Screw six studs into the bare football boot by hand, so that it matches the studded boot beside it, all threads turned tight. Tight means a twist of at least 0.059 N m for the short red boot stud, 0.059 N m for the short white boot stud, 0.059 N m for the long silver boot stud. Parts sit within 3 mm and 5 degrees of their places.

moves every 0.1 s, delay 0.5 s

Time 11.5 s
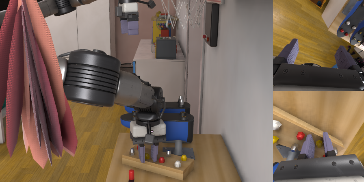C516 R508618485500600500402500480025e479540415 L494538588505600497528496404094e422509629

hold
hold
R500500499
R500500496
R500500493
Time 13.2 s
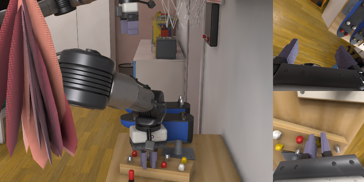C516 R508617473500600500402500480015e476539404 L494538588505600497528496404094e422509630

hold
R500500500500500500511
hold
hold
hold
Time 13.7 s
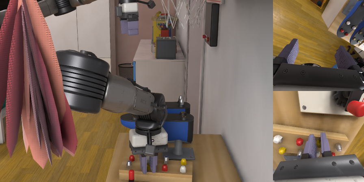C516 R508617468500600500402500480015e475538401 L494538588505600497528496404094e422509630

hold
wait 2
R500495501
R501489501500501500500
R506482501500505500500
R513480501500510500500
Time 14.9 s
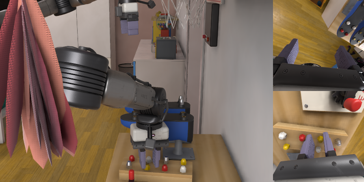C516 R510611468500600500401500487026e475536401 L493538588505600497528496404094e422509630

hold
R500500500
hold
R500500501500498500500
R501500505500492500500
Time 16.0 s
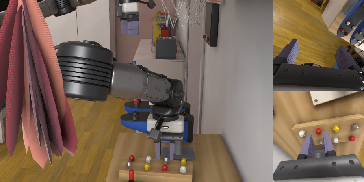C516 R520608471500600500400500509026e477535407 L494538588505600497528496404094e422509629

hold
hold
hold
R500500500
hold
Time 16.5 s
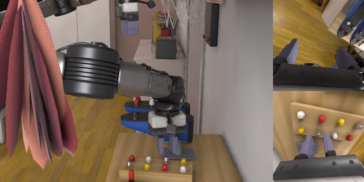C516 R521609480500600500404500474026e480537415 L494538588505600497528496404094e422509629

R500500497501504500500
R499500492501512500500
R497500484500518500500
R496500478500520500500
R496500478500521500500
R497500482500521500500
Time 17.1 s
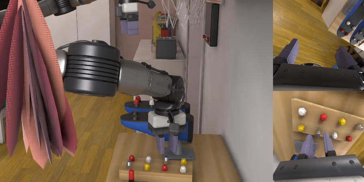C516 R521609480500600500404500473026e479536415 L494538588505600497528496404094e422509630

R498500489500516500500e496496490
R499500495500508500500
hold
hold
hold
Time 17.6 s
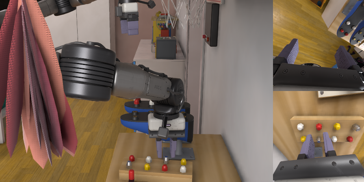C516 R520609471500600500400500505026e477536406 L494538588505600497528496404094e422509630

R501500506500492500500
R502500512500484500500
R503500520500480501500
R504500523500480500500
R503500521500480500500
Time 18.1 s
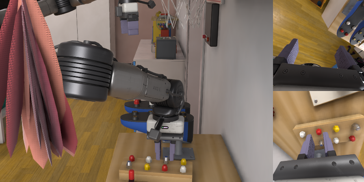C516 R520609469500600500401500515026e477535405 L494538588505600497528496404094e422508630

R502500515500481500500
R501500508500488500500
hold
hold
hold
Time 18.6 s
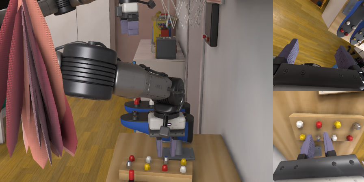C516 R521609477500600500401500487026e479536413 L494538588505600497528496404094e422508630

R499500494500508500500e500496497
R498500488500516500500
R497499480500520500500
R496500477500520500500
R497500479500520500500
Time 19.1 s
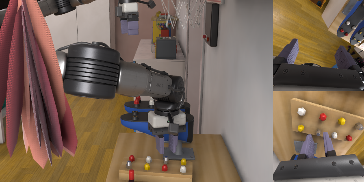C516 R521609480500600500404500473026e479537415 L494538588505600497528496404094e422508630

R498500485500518500500
R499500493500512500500
hold
hold
R500500500
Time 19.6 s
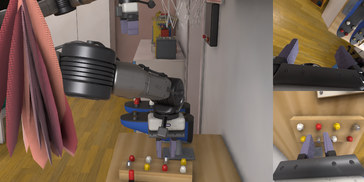C516 R520609471500600500400500505026e477535407 L494538588505600497528496404094e422509630

R500500500500499500500
R501500505500492500500
R502500511500485500500
R503500519500481500500e506498517
R504500523500480500500
R504500521500479500500
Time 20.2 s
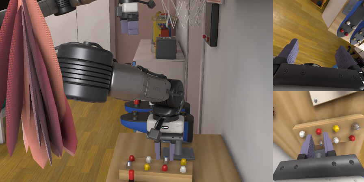C516 R520609470500600500401500515026e477535405 L494538588505600497528496404094e422509630

R503501515500481500500
R501500508500488500500
hold
hold
R500500500500500500500
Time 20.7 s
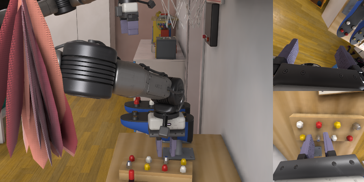C516 R521608476500600500400500491026e479535411 L494538588505600497528496404094e422508630

hold
R500505500
R500511500
R499517500
R499518500
R500516500
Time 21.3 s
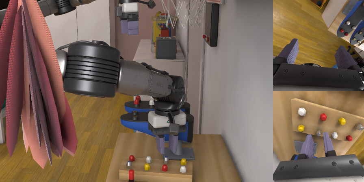C516 R521609480500600500404500473026e479536415 L494538588505600497528496404094e422508630

R500511500
R500506500
hold
hold
hold
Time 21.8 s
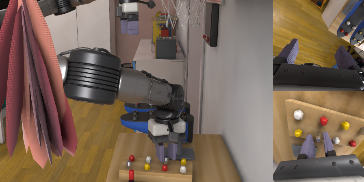C516 R521615480500600500404500473026e479540416 L493538588505600497528496404094e422508630

R500500500500500500475
hold
hold
hold
hold
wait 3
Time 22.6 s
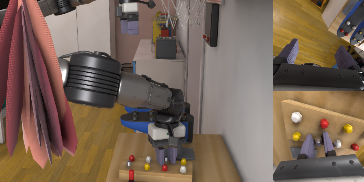C516 R521618480500600500404500473021e479542417 L494538588505600497528496404094e422508630

R500495500
R500487500
R501475500e500484495
R501464500e501477496
R501455500500495500500
R500450500500485500500
R501452503500474501500
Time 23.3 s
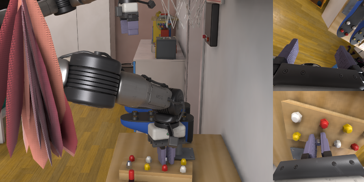C516 R521616480500600500404500473014e479540416 L493538588505600497528496404094e422508630

R504454508500464500500
R509466520500458500500e505485520
R516483533500456500500e508493536
R521496544500456500500
R522501547500456500500
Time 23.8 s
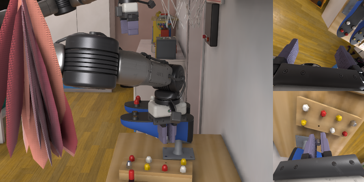C516 R521596480500600500408500460014e479529413 L494538588505600497528496404094e422509630

R522501545500457499500
R521501543500456499500
R518501537500456499500e498508552
R513501528500456500500e495503542
R508501516500466500500e497503527
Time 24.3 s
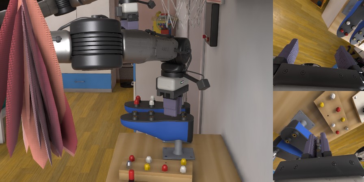C516 R528584495499600500459500409014e482527431 L494538588505600497528496404094e422509629

R504501506500482499500
hold
hold
hold
R500504501
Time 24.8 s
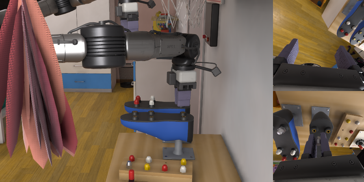C516 R536585514499600500534500406014e481530455 L494538588505600497528496404094e422509630

R500507501
R500510501
R500509500
R500508500
R500506500
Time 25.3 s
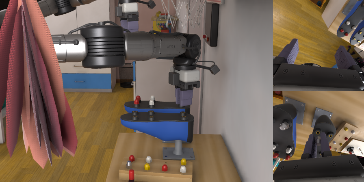C516 R537585514500600500542500409014e481531455 L494538588505600497528496404094e422509630

R500504500
R500502500
R500501500
R500501500
hold
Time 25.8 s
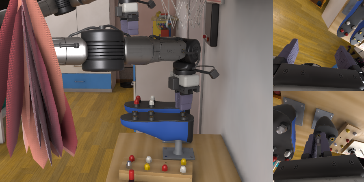C516 R537589515500600500542500409014e481533456 L494538588505600497528496404094e422509630

hold
R500501500500525500500
R500501500500549500500e500498501
R500501500500562500500
R500501500500563500500
R500501500500564500500e500499501
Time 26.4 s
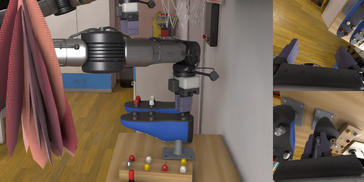C516 R537590515500600500542500409014e481534456 L494538588505600497528496404094e422509630

R500501500500564500500
R500501500500564500500
R500501500500563500500e500497501
R501501500500564500500
R501501500500563500500
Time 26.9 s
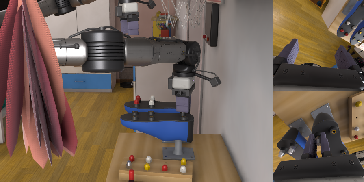C516 R537590514500600500457500410014e481534456 L494538588505600497528496404094e422509630

R501501500500563499500e500498499
R501501500500563499500
R501501500500564500500
R501501500500564500500e500498501
R501501500500564499500
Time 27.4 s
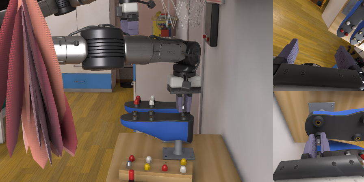C516 R537590514500600500401500511014e481533457 L493538588505600497528496404094e422509630

R501501500500563500500
R501501500500563500500e500497501
R501501500500563499500
R501501500500564500500
R501501500500564500500e500497502 Le500501499
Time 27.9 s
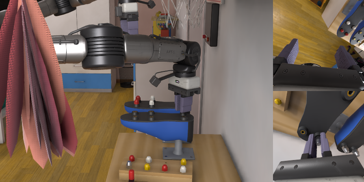C516 R537590515500600500466500594014e481531457 L493538588505600497528496404094e422509630

R501501500500563500500
R501501499500563500500
R501501499500564500500e501497503
R501501499499559500500
R501501500499538500500
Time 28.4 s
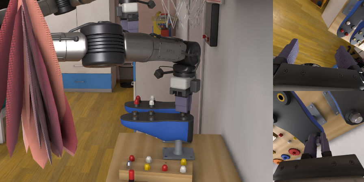C516 R537590515500600500562500579014e481530457 L493538588505600497528496404094e422508630

R501501500500516500500
hold
hold
R500500500500500500500
hold
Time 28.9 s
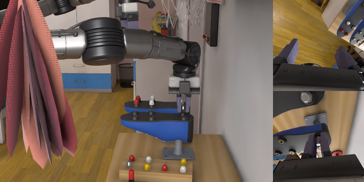C516 R537590515500600500598500482014e480528458 L493538588505600497528496404094e422508629

hold
hold
R500500500500500500510
R500500500500500500508
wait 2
R500500500500498500500
R500500500500485500500
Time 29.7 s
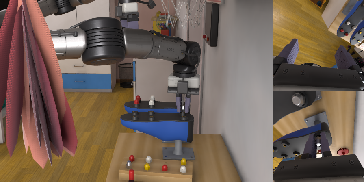C516 R537590515500600500598500478014e480528457 L494538588505600497528496404094e422508629

R500500500500468500500
R500500499500452500500
R501500500500442500500e499501500
R500500500500437500500
R500499501500437500500
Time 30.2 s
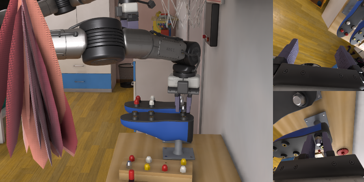C516 R537590515500600500598500481022e480528457 L494538588505600497528496404094e422508629

R500500500500437500500
R500501500500436500500e501503499
R500501500500436500500
R500500500500437500500
R500500500500437500500e501501499
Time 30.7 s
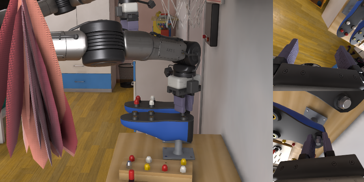C516 R537590515500600500567500574022e481530457 L494538588505600497528496404094e422508629

R500500500500437500500
R500499500500436500500
R500500500500436500500e500500500
R500500500500437500500
R500500500500437500500
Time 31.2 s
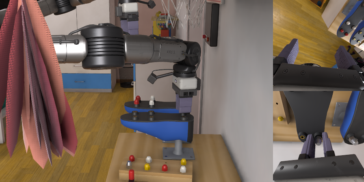C516 R537590514500600500473500596022e481532456 L494538588505600497528496404094e422508630

R500500500500437500500
R500501500500436500500e499501499
R500500500500436500500
R500499500500437499500
R500500500500437500500e500502499
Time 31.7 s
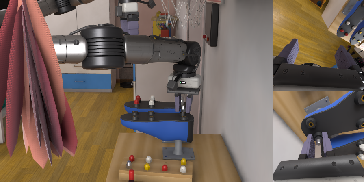C516 R537590514500600500400500507022e481533456 L494538588505600497528496404094e422508630

R500501500500436500500
R500500500500437500500e500500500
R500499500500438500500
R501500500500457500500
R500501500500480500500
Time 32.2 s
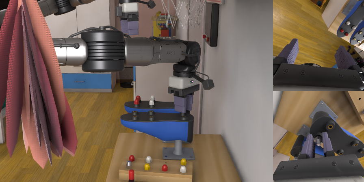C516 R537590514500600500450500413022e481534456 L494538588505600497528496404094e422508629

hold
hold
R501500500500501500489
hold
R500500500
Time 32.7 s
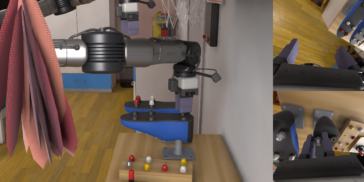C516 R537590514500600500529500404022e481534456 L494538588505600497528496404094e422508629

hold
hold
hold
R500500500500502500500
R500500500500520500500
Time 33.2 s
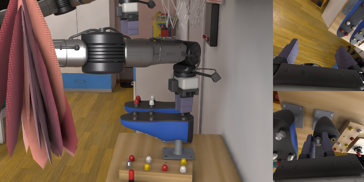C516 R537590514500600500531500405022e481534456 L494538588505600497528496404094e422508629

R500500500500543500500e499497499
R500500500500559500500
R500500500500563500500
R500500500500563500500e499497499
R500500500500563500500
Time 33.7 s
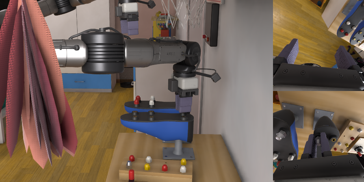C516 R537590515500600500528500404015e481534456 L494538588505600497528496404094e422508629

R500500500500564500500
R500500500500564500500e500498500
R500500500500564500500
R501500500500563500500
R501500500500564500500e500496502
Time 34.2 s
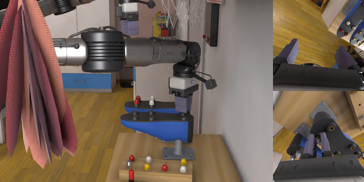C516 R537590514500600500424500435015e481533456 L494538588505600497528496404094e422508630

R501500500500564500500
R501500500500563500500
R501500500500563500500
R501500500500564500500e500496501
R501500500500564500500
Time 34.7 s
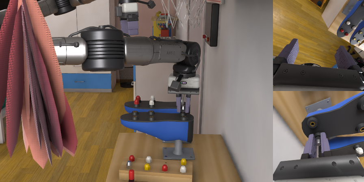C516 R537590514500600500408500540015e481532456 L493538588505600497528496404094e422508629

R501500500500564500500
R501500500500564500500
R501500500500563500500e500496502 Le500500499
R501500500500563500500
R501500499500564500500
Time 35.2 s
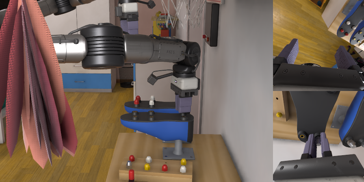C516 R537591515500600500495500600015e481531457 L493538588505600497528496404094e422508630

R501500499500563500500e500497501
R501500499500558500500
R501500499500550500500
R501500499500533500500
R501500499500514500500
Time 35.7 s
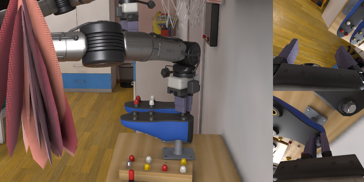C516 R537591515500600500582500557015e481530457 L493538588505600497528496404094e422508629

hold
hold
R501500499500499500510
R501500499500499500508
hold
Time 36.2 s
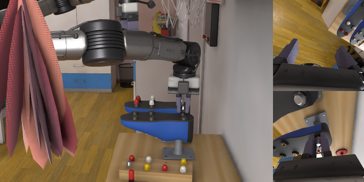C516 R537591515500600500598500479015e480529457 L493538588505600497528496404094e422508629

hold
R499500500500493500500
R499500501500477500500
R500500501500460500500e499499501
R500500500500447500500
R500499500500440500500
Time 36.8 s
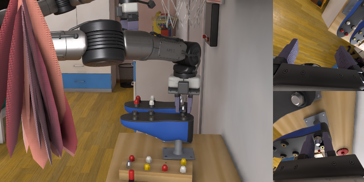C516 R537591514500600500598500479023e480529457 L494538588505600497528496404094e422508629

R500500500500437500500
R500500500500436500500e500503499
R500501500500436500500
R500500500500436500500e500501500
R500500500500437500500
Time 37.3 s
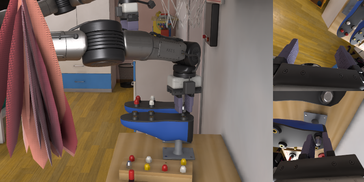C516 R537590514500600500588500548023e481530457 L494538588505600497528496404094e422508629

R500500500500437500500
R500501500500437500500e500501499
R500500500500437500500
R500499500500436500500
R500500500500436500500
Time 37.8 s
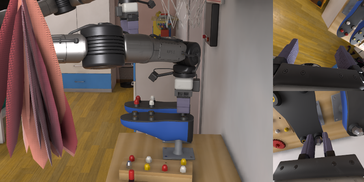C516 R537591514500600500506500600023e481531457 L494538588505600497528496404094e422508629

R500500500500437500500e500501500
R500500500500437500500
R500499500500436500500
R500500500500436500500e499500499
R500501500500437500500
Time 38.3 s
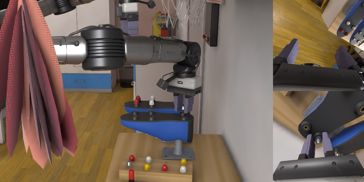C516 R537590514500600500408500539023e481533456 L494538588505600497528496404094e422508629

R500500500500437499500
R500501500500437500500e500502500
R500500500500436500500
R500499500500436500500
R500499500500446500500e499500498
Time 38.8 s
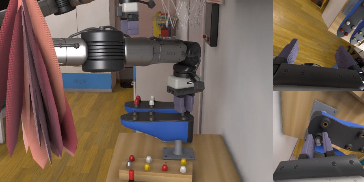C516 R537590514500600500424500435023e481533456 L494538588505600497528496404094e422508629

R500500500500469500500
hold
hold
R500500500
R500500500500500500488
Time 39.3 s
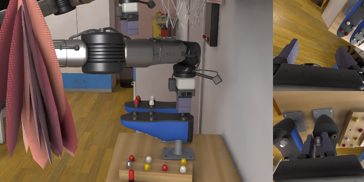C516 R537590514500600500522500402023e481534456 L494538588505600497528496404094e422508629

hold
R500500500
hold
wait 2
R500500500500509500500
R500500500500532500500
